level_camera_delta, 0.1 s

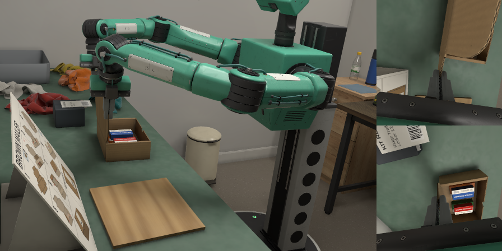R -302 400 1373, 6 98 -20, 94 1 33, 3. L -207 400 1104, -8 98 20, 95 2 32, 2. Base. Camera 1395, 3 35 94, 100 -8 0

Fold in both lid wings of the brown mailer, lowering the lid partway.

R501500500500501500497 L500500500500499500498 B500500500
